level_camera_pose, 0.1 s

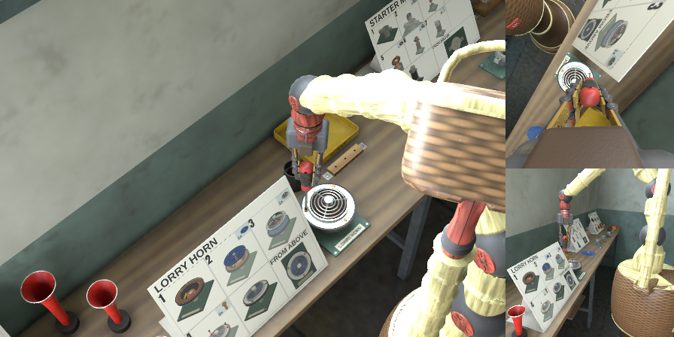R 38 1303 900, -2 100 -2, -99 -2 15, 30. Base. Camera 1552, -6 82 58, 100 7 0
R509826475498600498401498515030 B500500500

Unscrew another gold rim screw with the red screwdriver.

R510826475498600499405498470000
